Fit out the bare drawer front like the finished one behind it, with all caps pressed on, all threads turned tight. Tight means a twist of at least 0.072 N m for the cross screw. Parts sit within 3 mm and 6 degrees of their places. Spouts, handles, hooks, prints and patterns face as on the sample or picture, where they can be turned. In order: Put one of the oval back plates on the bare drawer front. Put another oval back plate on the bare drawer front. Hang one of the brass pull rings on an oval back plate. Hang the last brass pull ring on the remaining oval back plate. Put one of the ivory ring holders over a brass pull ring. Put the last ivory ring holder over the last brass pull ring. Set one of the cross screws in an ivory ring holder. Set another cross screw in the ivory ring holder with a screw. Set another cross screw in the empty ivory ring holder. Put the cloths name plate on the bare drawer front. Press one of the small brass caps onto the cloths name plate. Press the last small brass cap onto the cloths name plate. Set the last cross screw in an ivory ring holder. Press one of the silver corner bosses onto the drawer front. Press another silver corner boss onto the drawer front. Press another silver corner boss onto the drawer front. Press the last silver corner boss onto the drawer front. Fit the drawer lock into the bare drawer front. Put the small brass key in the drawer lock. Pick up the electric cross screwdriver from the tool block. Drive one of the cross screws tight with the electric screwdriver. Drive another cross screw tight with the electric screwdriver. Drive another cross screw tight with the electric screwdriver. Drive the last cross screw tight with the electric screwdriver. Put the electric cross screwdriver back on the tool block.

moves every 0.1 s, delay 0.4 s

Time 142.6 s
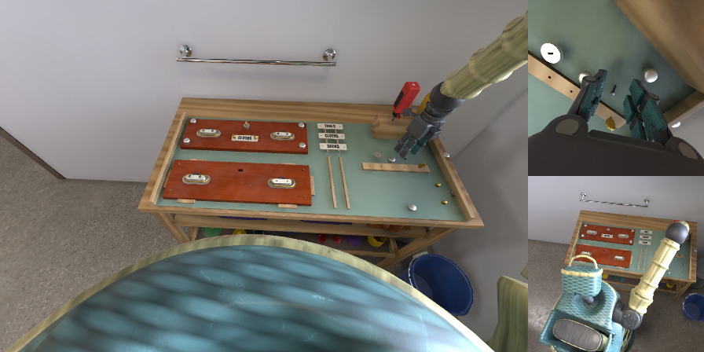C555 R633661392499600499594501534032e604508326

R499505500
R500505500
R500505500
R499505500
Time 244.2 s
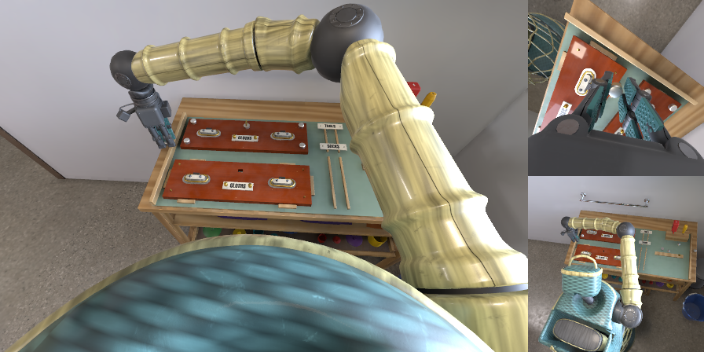C555 R421634379501600499480501598022e534548351

R500522500e497513501
R501514499e499509501
R500508499
R500504500
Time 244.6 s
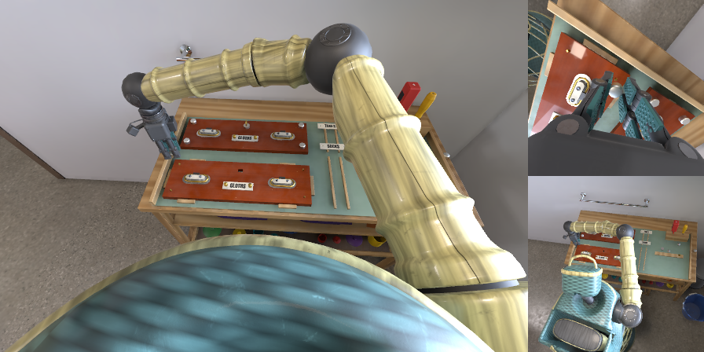C555 R421648379501600499480501598022e532556351

R500501500
hold
hold
hold
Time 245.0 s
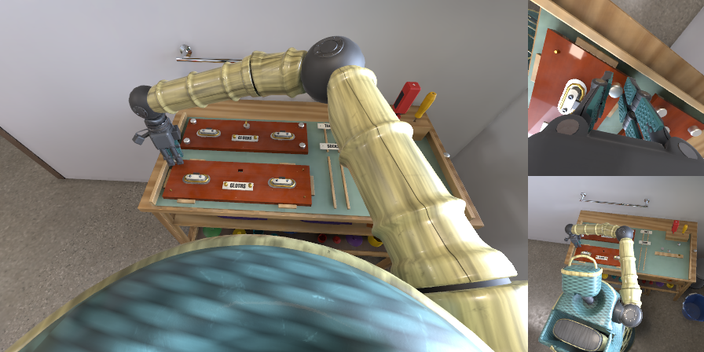C555 R421656379501600499480501598022e532560352

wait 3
R500501500
R501503500
R501504500500499500500
R501505500
R500505500
R500505500
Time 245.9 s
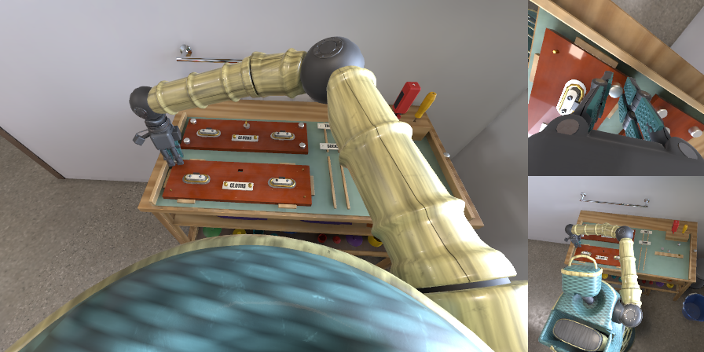C555 R421656379501600499480501598022e532561352

R500506500
R500506500
R500505500
R500505500
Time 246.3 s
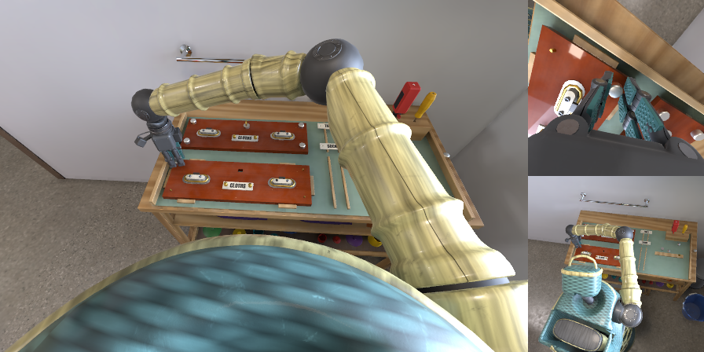C555 R422658379501600499479501598022e531562352

R500507499
R500509499
R500511499
R499513499
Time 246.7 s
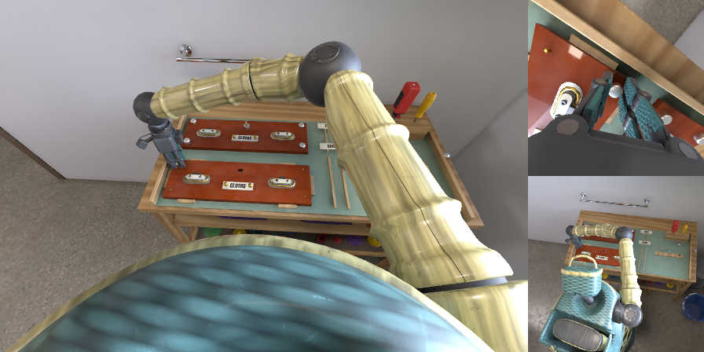C555 R422661379501600499479501598022e531563352

R499512499500500500500e500509500
R499501501
R499501500
hold
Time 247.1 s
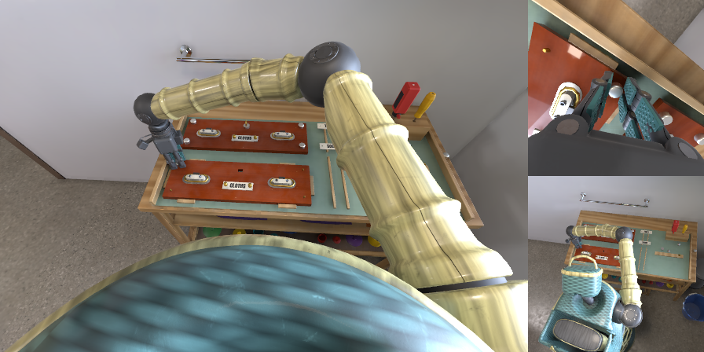C555 R422661379501600500479500598022e530563352

R499501499
hold
hold
hold
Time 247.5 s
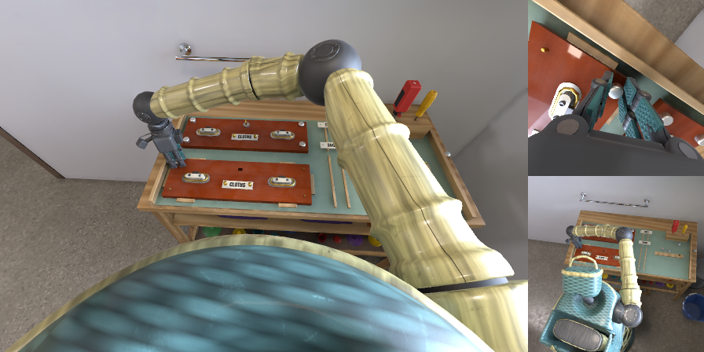C555 R422660379501600500479501598021e531562352

hold
R499503499
R499504499
R499507499
R499509499
R499511499
R499513499
R499516499
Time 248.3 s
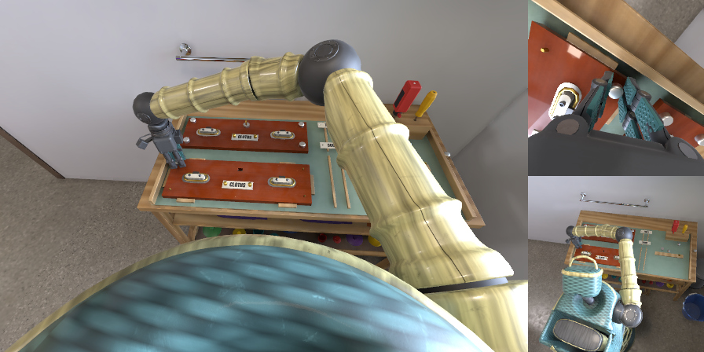C555 R422660379501600500479500598021e530562352

R499518499
R499519499
hold
R499502501
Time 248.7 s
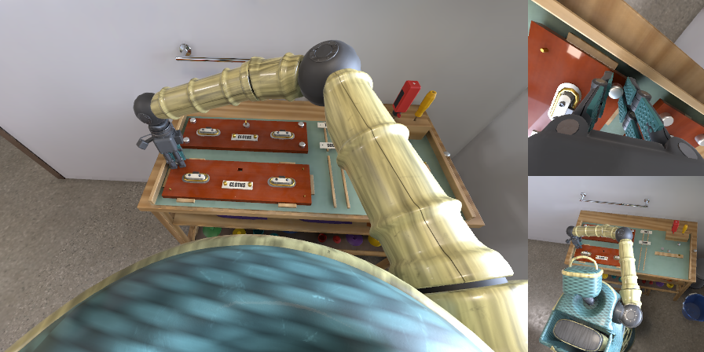C555 R421661380501600500479500598021e530562352

R499502500
R499503500
hold
hold
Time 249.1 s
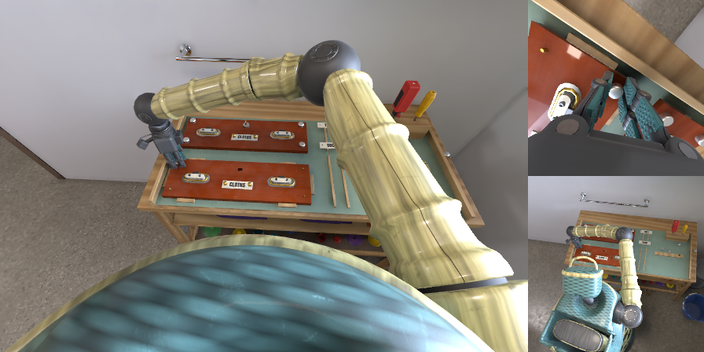C555 R421661380501600500479500598021e530562352

hold
R499501499500500500510
R499499499
hold
hold
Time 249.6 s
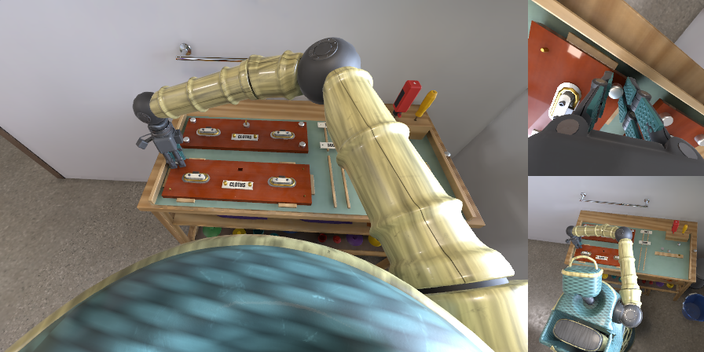C555 R422660379502600500479500598021e530561352

hold
hold
hold
R500494499
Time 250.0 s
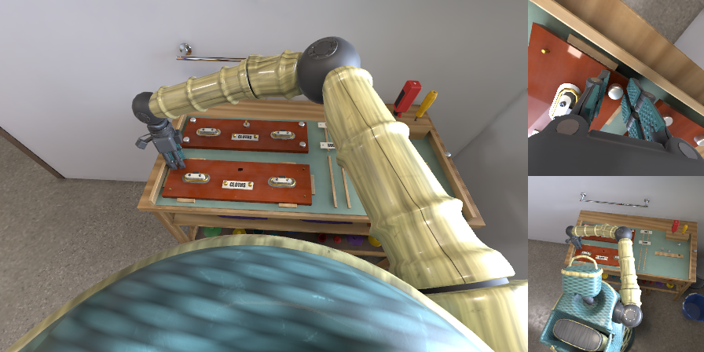C555 R422660379502600500479500598031e530560351

R500488499
R499485500e503495500
R497487499
R495494499500500501500
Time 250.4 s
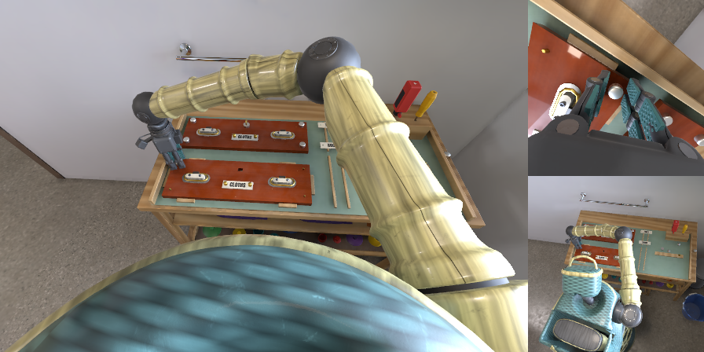C555 R422660379502600500479500598031e530560351

R493500498
R494502498
R496502499
hold
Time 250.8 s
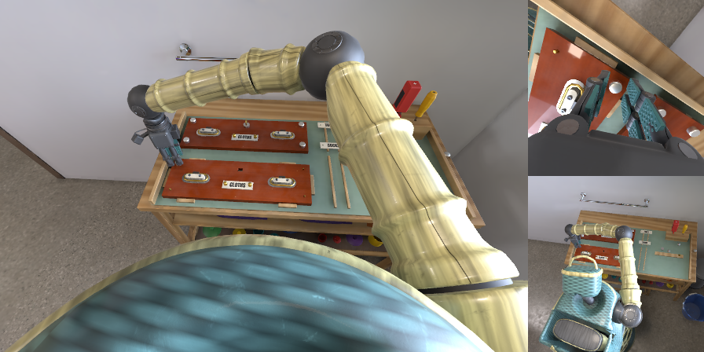C555 R421654379501600500479500598031e531558351

hold
R501500500500500501468
hold
hold
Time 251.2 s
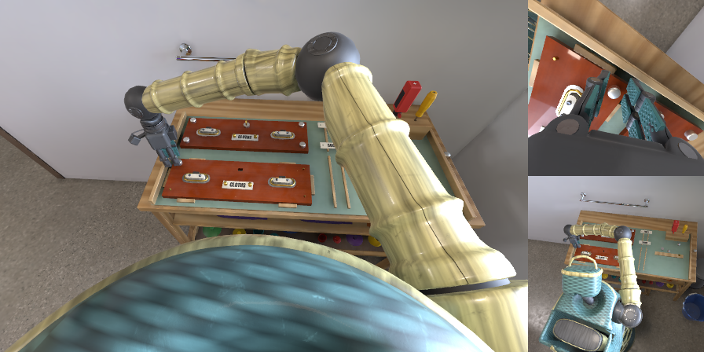C555 R419655378501600500479500598031e529558351

hold
hold
hold
hold
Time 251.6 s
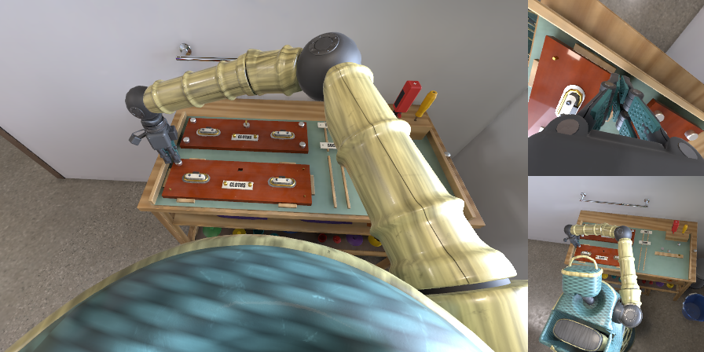C555 R419655378500600500479500598000e529559351

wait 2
R499502500500501499500
R499504500
R500506500
R501506500
R500505500
R500505500
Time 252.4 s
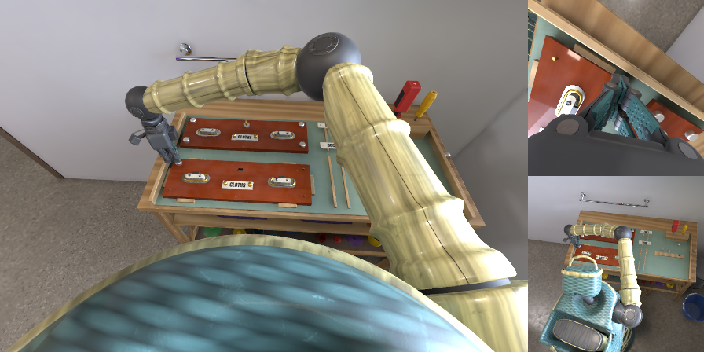C555 R419656378500600500480500598000e529559351

R499507499
R499509500
R500511500
R500514500e503511501
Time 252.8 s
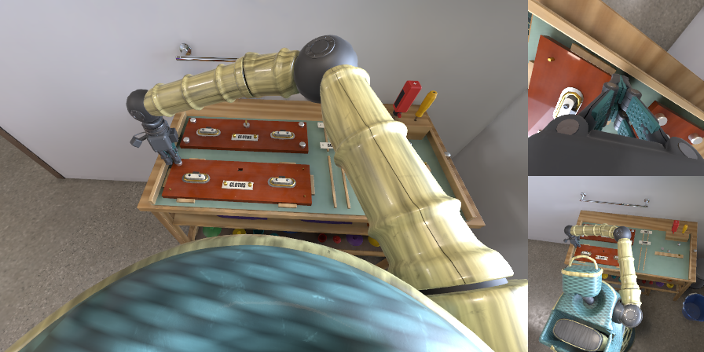C555 R419658378501600500480500598000e528560351

R499515500
R499516500
R499501500
hold
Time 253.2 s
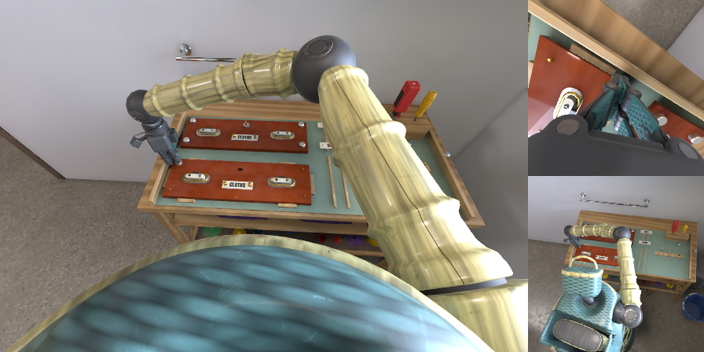C555 R418658379501600500480500598000e527560351

hold
hold
hold
R500501500
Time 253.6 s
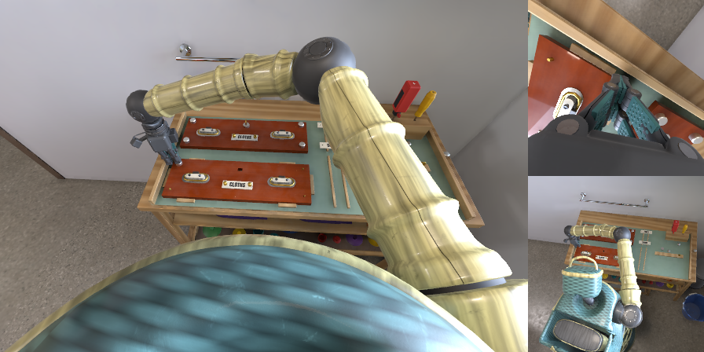C555 R419658379501600500480500598000e528560351

hold
R500497499
R500489499
R505480500500500500540
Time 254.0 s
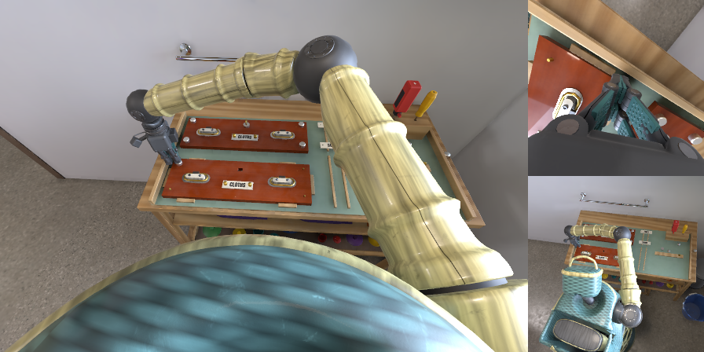C555 R419658379501600500480500598000e528560351

R513474501500500500540e517483501
R527478502500501500540e530485503
R543489503500501500525e543487504
R555496504500502500500e552487503
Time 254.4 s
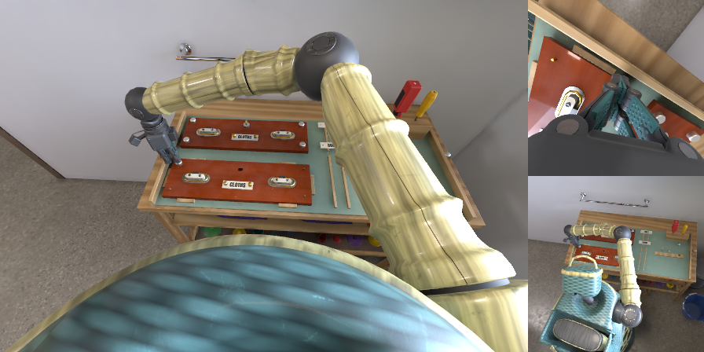C555 R419655378501600500480500598000e528558351

R561499504499502500500e557488501
R563500503499502500500e558491499
R564500504e558491496
R564500504499502499500e555494494
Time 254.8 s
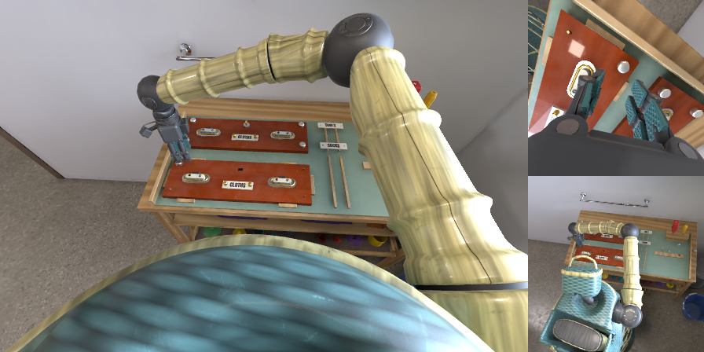C555 R433648379500600501481499598046e541552352

R563500504e555494491
R563500504499502499500e556494488
R564500504e554494486
R564500504500502500500e553493483
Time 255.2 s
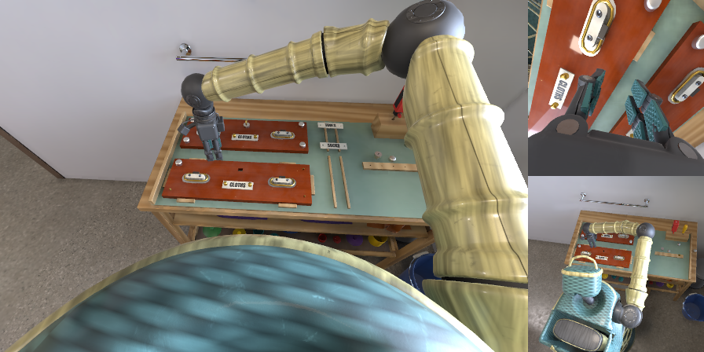C555 R461647381500600501484499599046e566547351

R563500504500502500500e552496481
R563500504500502499500e551498479
R563500505499502499500e549498477
R563500504499502499500e547497475
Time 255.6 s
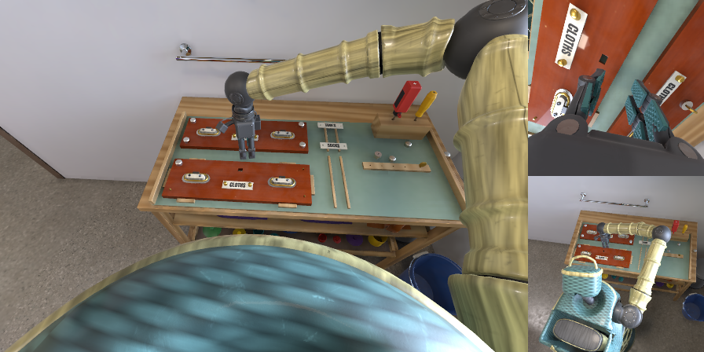C555 R488648382500600500486500599046e590544346

R563500504e545499474
R563499504500502499500e542500473
R563500504e541500471
R563500504500502500500e540501469
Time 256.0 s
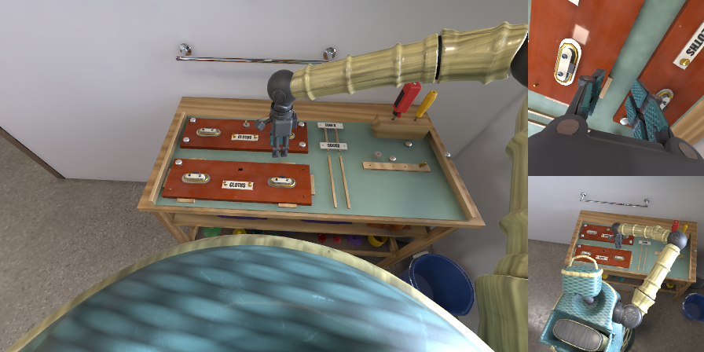C555 R516647384500600500489500599046e613543337

R563500504500502500500e537502469
R563500504500502499500e534502469
R562499504500502499500e532503469
R562500504500502499500e530504469
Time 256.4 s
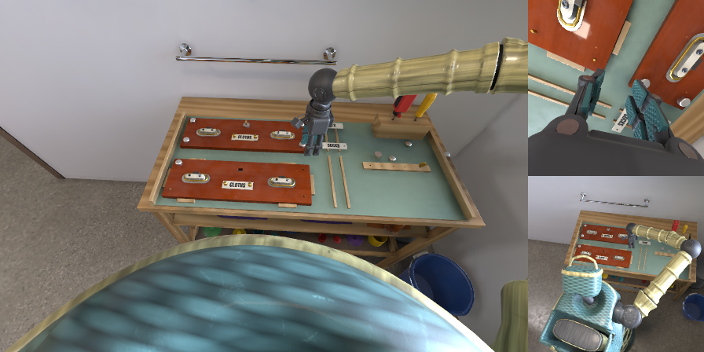C555 R544647386500600500492500600046e632543324

R563500504500502499500e527505470
R563499504500502499500e525505470
R563499504500502500500e522505472
R563500504500502499500e520505473
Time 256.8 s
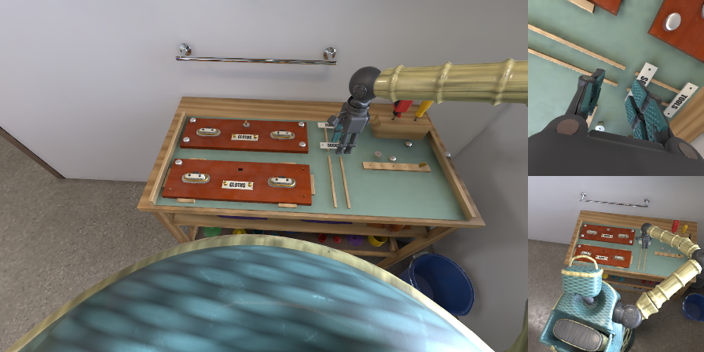C555 R571647387500600500495500600046e648544310

R562500504500502499500e518506475
R562499504e515506478
R562499504500502499500e513506480
R563500504500502499500e512507481
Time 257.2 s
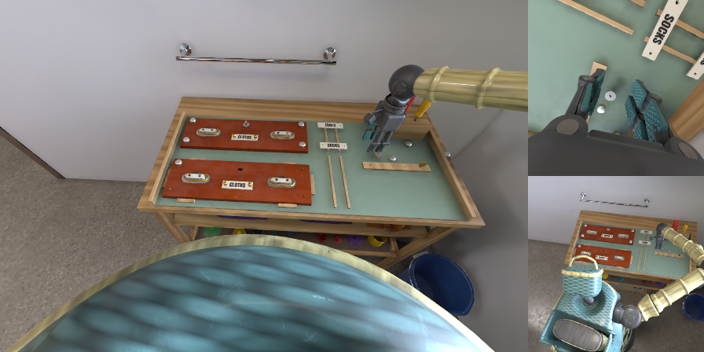C555 R599647389500600500498500600046e659546296

R563500504500502499500e510507484
R563499504500502499500e508505486
R562499505500502499500e506505489
R561499504500502499500e505507492
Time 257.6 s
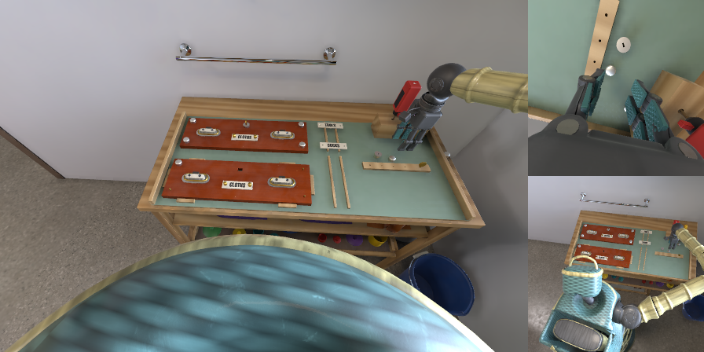C555 R627647391501600499501501600046e666549286

R560500504500502499500e504509494
R550504503
R536510503501501499500
R521514502
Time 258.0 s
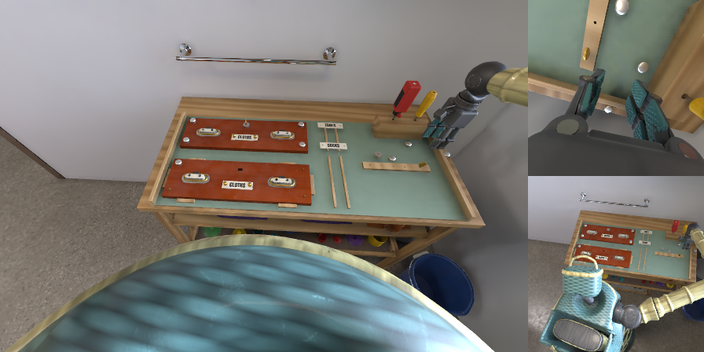C555 R655647392500600499504501600046e670552280

R508514501
R501511501
R499506501
R499503500
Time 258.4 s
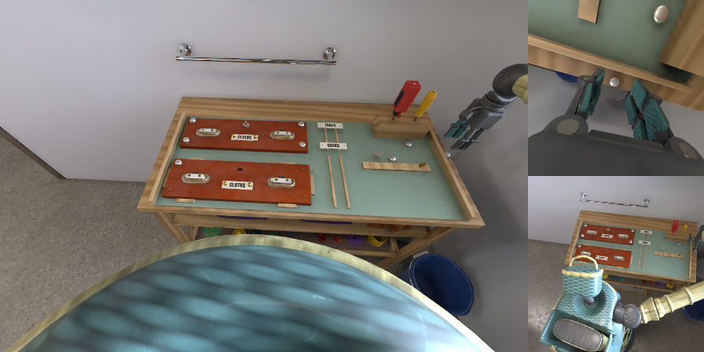C555 R674650393500600499506501600046e671556279

hold
hold
hold
hold
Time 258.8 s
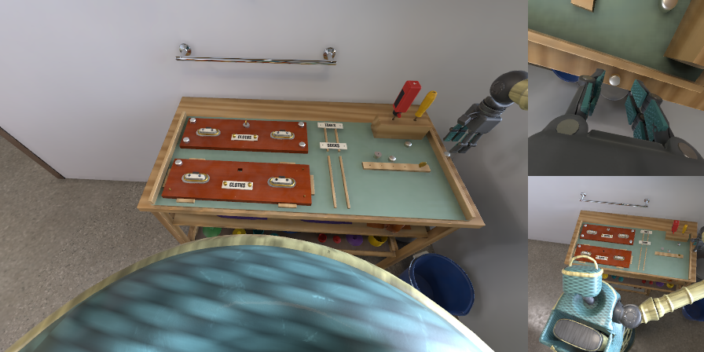C555 R676654394501600500506500600046e671558280

hold
R498499500
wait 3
R499504499500500500488
R499510499
